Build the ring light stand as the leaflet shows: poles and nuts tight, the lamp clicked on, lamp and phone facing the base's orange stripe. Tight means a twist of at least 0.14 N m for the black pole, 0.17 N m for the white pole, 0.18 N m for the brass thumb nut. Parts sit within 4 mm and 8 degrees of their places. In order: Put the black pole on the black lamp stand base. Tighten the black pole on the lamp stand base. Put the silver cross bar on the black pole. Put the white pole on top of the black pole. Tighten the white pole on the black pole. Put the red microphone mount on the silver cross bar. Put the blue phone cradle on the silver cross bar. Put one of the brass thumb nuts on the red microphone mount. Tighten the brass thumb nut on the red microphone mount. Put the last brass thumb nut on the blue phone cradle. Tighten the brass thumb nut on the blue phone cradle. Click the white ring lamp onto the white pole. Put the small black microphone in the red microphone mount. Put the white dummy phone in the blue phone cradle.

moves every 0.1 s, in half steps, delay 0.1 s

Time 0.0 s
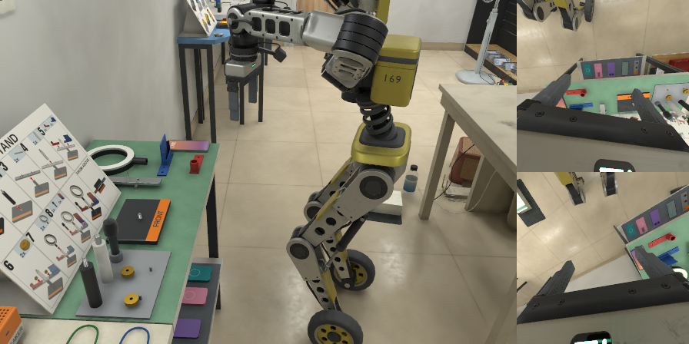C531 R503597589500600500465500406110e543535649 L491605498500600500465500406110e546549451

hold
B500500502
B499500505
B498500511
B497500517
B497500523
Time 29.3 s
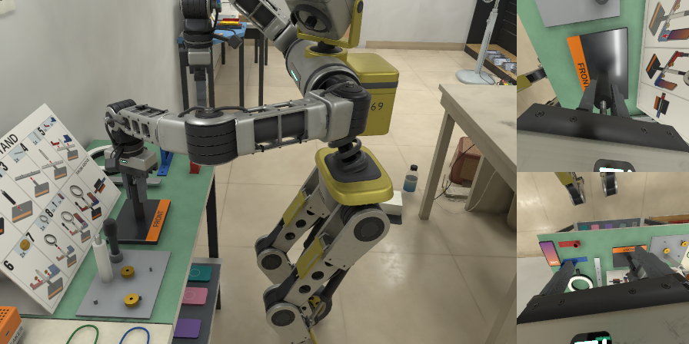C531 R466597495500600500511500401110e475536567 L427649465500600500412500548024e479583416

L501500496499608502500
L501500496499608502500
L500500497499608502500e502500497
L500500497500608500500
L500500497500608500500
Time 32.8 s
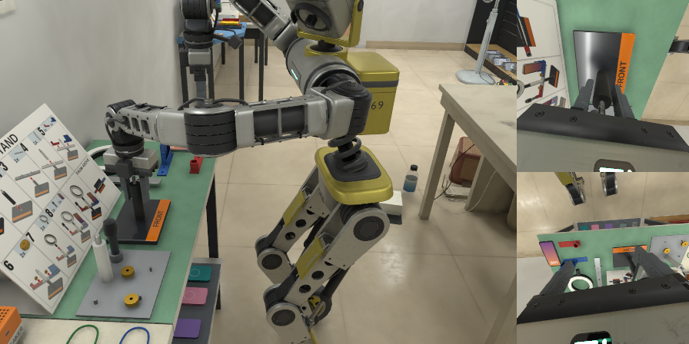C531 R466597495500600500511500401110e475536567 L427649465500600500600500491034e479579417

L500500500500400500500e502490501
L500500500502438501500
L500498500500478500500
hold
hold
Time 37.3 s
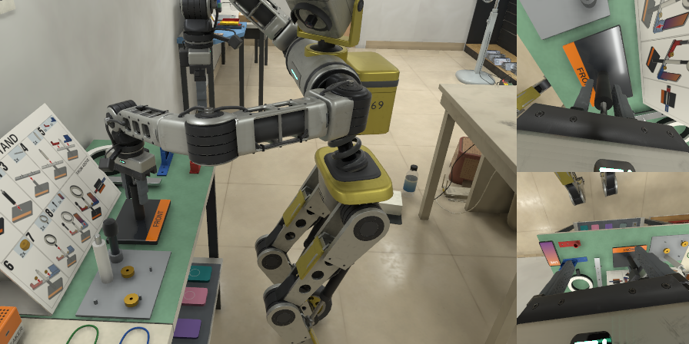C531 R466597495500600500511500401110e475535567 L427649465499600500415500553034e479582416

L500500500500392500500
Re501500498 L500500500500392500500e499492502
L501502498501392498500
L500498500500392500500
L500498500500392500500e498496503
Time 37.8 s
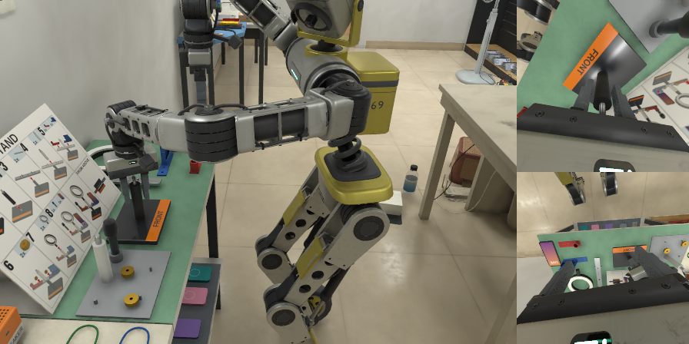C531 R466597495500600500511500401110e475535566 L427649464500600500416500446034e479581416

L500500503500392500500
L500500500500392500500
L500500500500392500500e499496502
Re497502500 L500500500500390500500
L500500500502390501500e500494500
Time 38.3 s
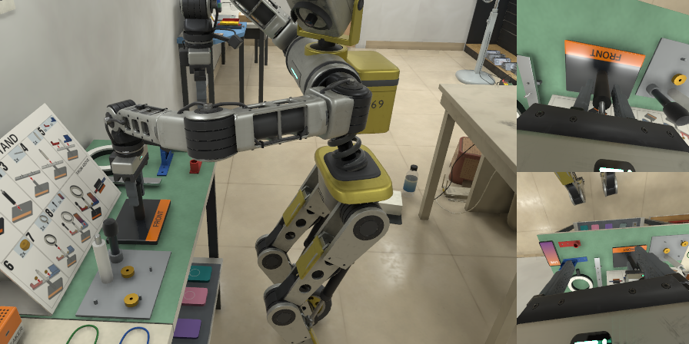C531 R466597495500600500511500401110e475535566 L427649465500600499503499400034e479581417

L500500500500392500500
L500498500500392500500
L502502501500392500500e499496502
L501502498500392500500
L500500500500392500500e502490501
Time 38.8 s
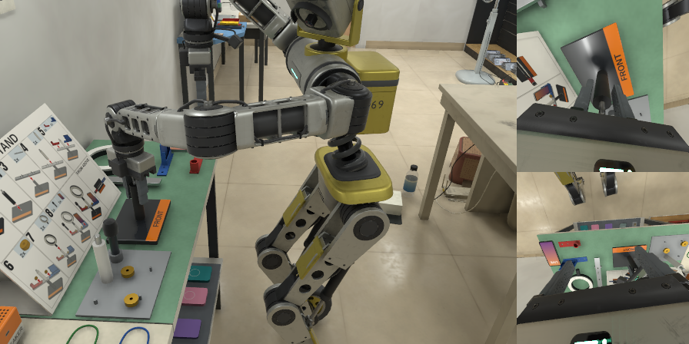C531 R466597495500600500511500401110e474535567 L427649465500600500587499451034e479580417

L500500500500392500500
L500498500502392501500
L500498500502398501500
L500500500500436500500
hold
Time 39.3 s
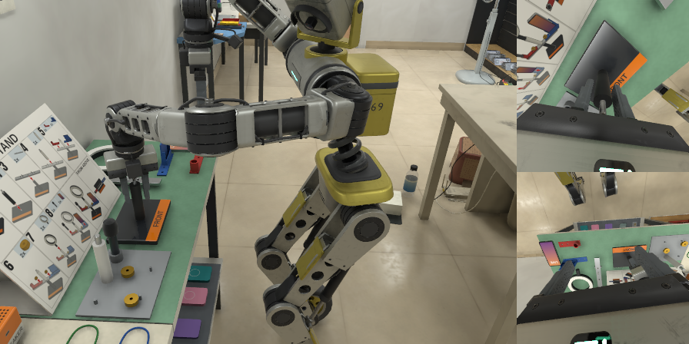C531 R466597495500600500511500401110e475536567 L427649464500600501590500544034e479579417

hold
hold
L500500500500546500487
L500500500500592500500
L500502500500608500500e500502500
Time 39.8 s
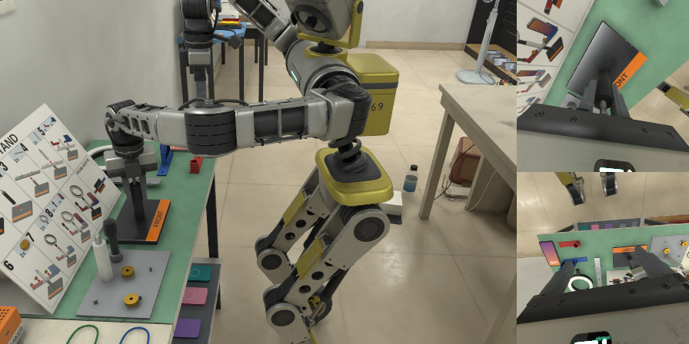C531 R466597495500600500511500401110e475536567 L427649465500600500597500525024e479579417

L501502498500608500500
L503502500500608500496
L503502500500608500500
L503502500500608500500e501500498
L503502500500608500500
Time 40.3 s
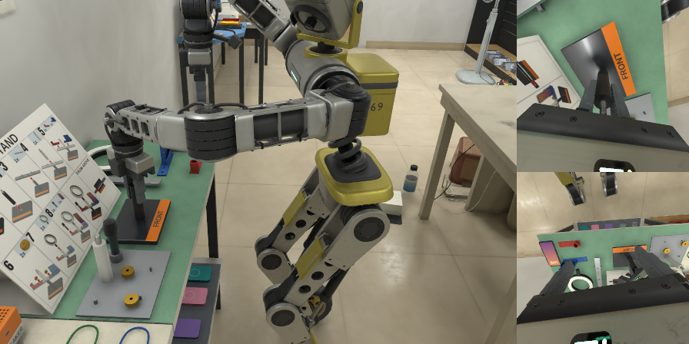C531 R466597495500600500511500401110e475536567 L427649465500600500572500430024e479581417

L503502500500608500500
L504502498500608500500
L504502498500608500500e502500497
L504502498500610500500
L504502498499610502500
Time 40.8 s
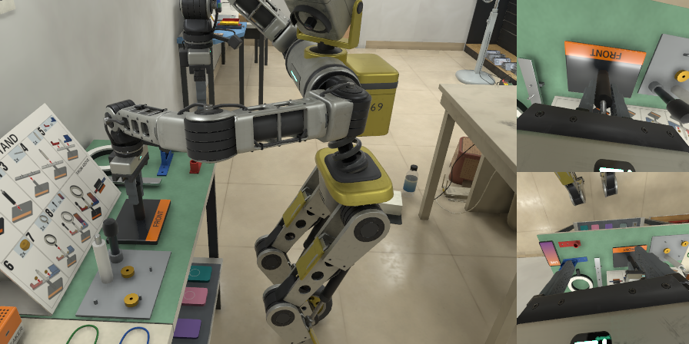C531 R466597495500600500511500401110e475536567 L427649465500600500478500403024e479581417

L502502497499608502500
L502502497500608500500e504500495
L504502495500608500500
L504502495499608502500
L502502497499608502500e504500495
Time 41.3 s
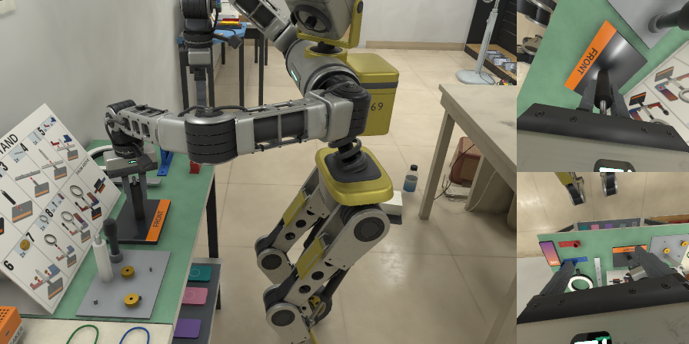C531 R466597495500600500511500401110e475536567 L427649465500600500405500469024e479582417

L501502496499608502500
L501502496499608502500
L501502496499608502500
L501502496499608502500e502498497
L501502496499608502500
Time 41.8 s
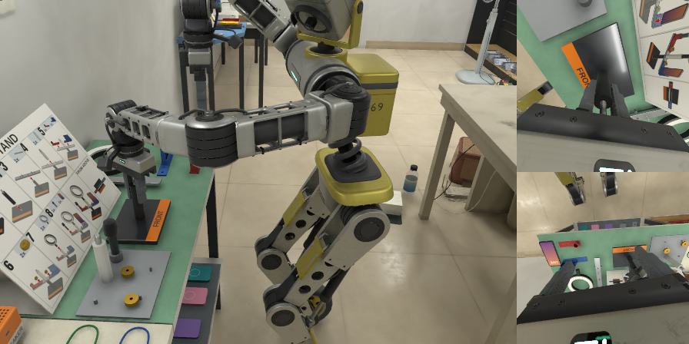C531 R466597495500600500511500401110e475536567 L427649465500600500424500565024e479584416

L501502496500608500500
L500502497500608500500e501504498
L500502497500608500500
L500502497500608500500e500502500
L500502497502600501500
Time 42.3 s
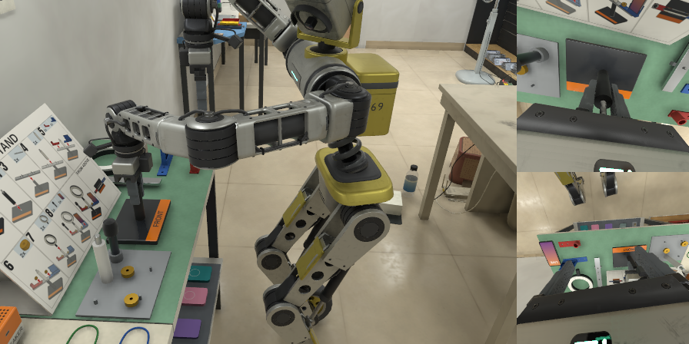C531 R466597495500600500511500401110e475536567 L427650465500600500517500599024e479584416

L500502497500564500500
L498502499500518500510
L500502500500462500500e502494501
L500500500502418501500
L500498500500402500500
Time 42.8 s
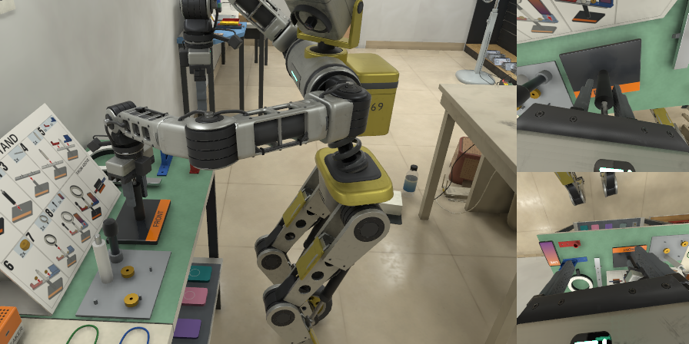C531 R466597495500600500511500401110e475536567 L427650464500600500533500594034e479584416

L500498500500398500500
L499500502500398500500e498496503
L500500500500398500500
L500500500500398500500
Re500502500 L500502500500398500500e500494500
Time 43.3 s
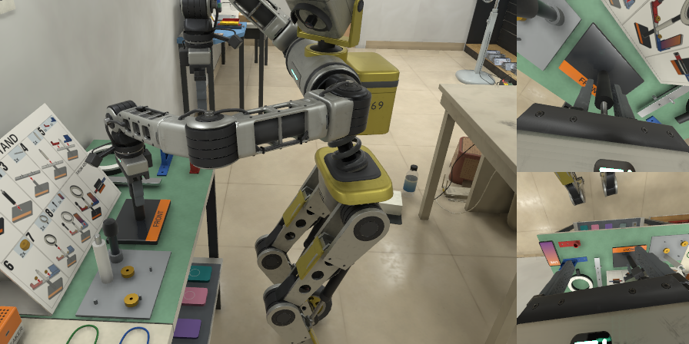C531 R466597495500600500511500401110e475536567 L427650464500600500441500581034e480584416

L500500500500398500500
L500498500500398500500
L500500500500398500500
Re500502500 L500500500500398500500e499494502
L500500500500398500500
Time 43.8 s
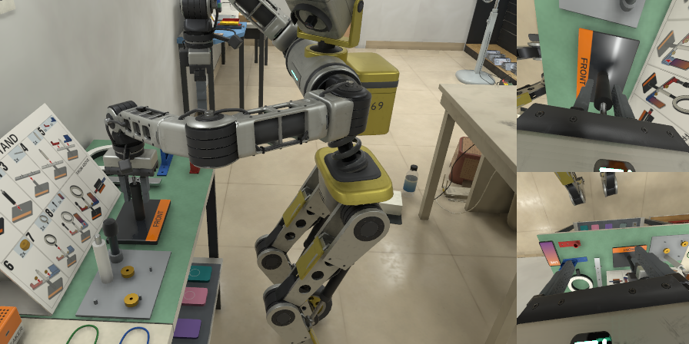C531 R466597495500600500511500401110e475536567 L427650464499600500400499497034e480584416

L500500500500398500500
L502500501501398498500e498498503
L500500500500398500500
L500500500500398500500
L502500501500398500500e498496503
